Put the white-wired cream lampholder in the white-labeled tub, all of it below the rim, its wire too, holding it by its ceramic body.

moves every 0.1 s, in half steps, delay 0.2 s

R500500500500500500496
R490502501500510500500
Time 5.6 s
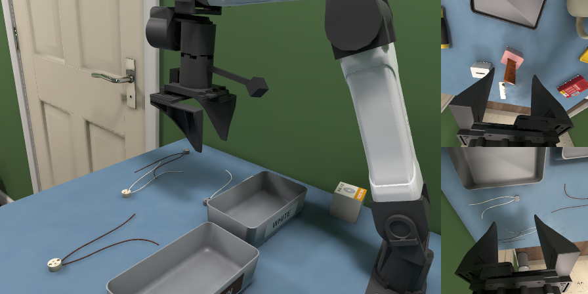C523 R503563387500600500445500416075 L422563262501600500445500416075

R473506500500526500491
R456510499500544500500
R441514497500560500493
R429516497501570501500
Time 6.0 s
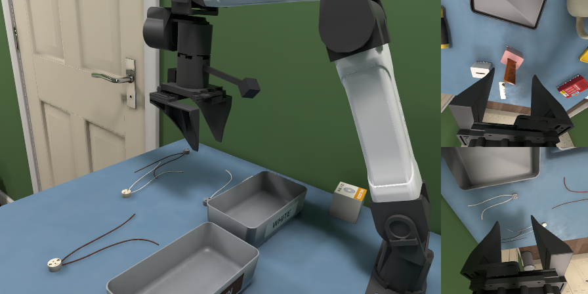C523 R500564387499600500437500422062 L422563262501600500445500416075

R424516497501574501492
R424516497503576503500
R424516497503576506492
R424516497501576507500
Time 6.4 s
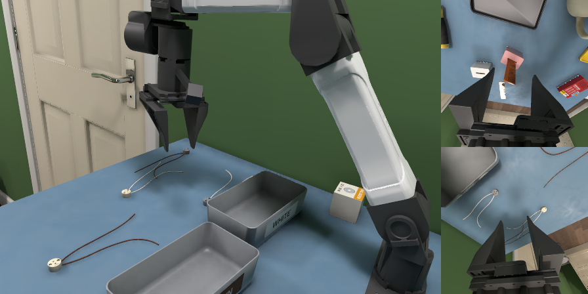C523 R487566387498600501410499457047 L422563262501600500445500416075

R422518498501574507493
R426528500500574503500
R434544498497572500500
R452556498496556496500
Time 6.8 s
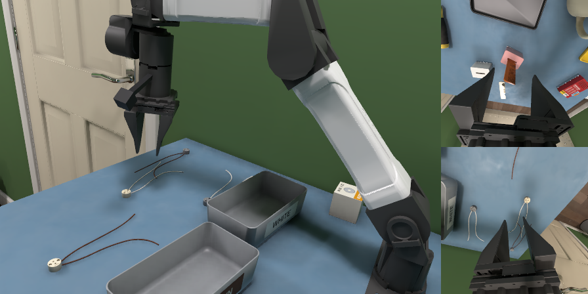C523 R472570386495600504400495505032 L422563262501600500445500416075

R473558497495534491500
R490544498495514491500
R497526500497506494500
hold
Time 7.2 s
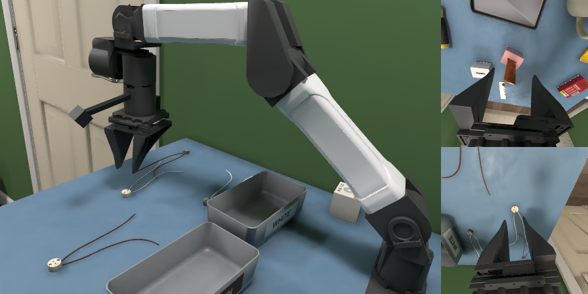C523 R464579386499600502407499536032 L422563262501600500445500416075

hold
R500504500
R500518500500502500500
R499532501500502503500
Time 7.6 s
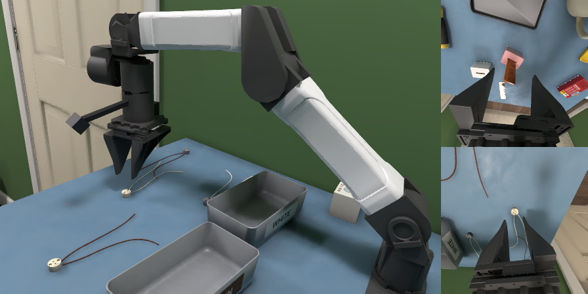C523 R464581386501600501407500537032 L422563262501600500445500416075

R499540501498502504500
R496536501
R497532500500502503500
R500526500
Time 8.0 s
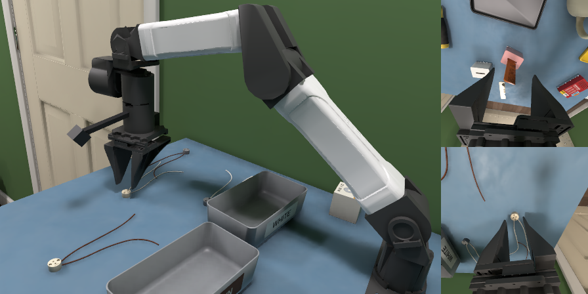C523 R464587386500600500408499538032 L422563262501600500445500416075

R501518501
R500510500
hold
hold
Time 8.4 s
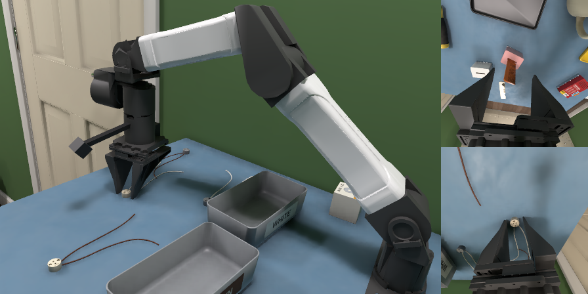C523 R464591386499600501408498539032 L422563262501600500445500416075

hold
R499500501500500500480
hold
hold
hold
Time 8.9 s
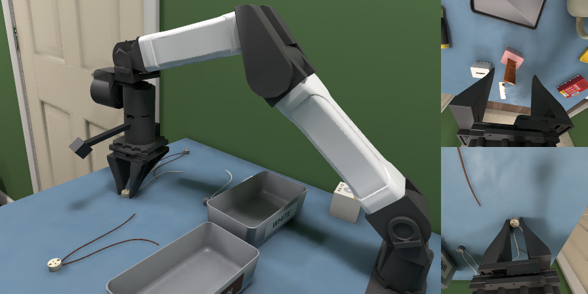C523 R464591386499600501408499539016 L422563262501600500445500416075

R500502500
R500502500500502500496
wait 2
R501474501
R506444500
R521416497501504504500
R540402493503506506500
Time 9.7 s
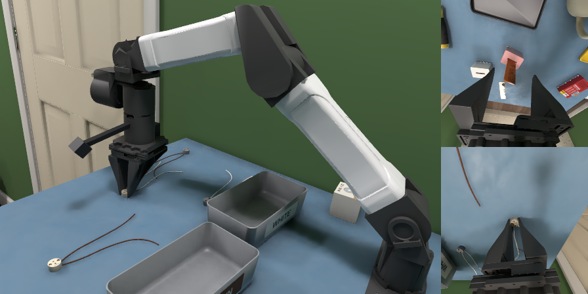C523 R464590386499600501408499539016 L422563262501600500445500416075

R556394490504510510500
R569396486504510510500
R579398482504512510500
R583404481505512509500
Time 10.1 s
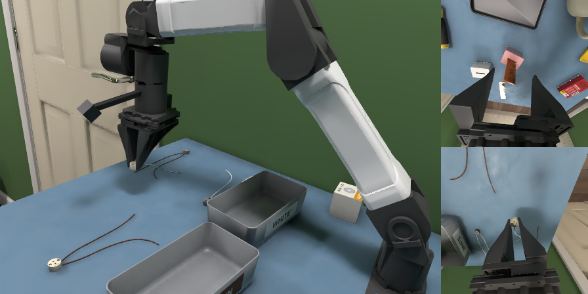C523 R470573385495600503410494542016 L422563262501600500445500416075

R587416480505514509500
R593428477504516510500
R603444476502518509500
R611458477503518506500
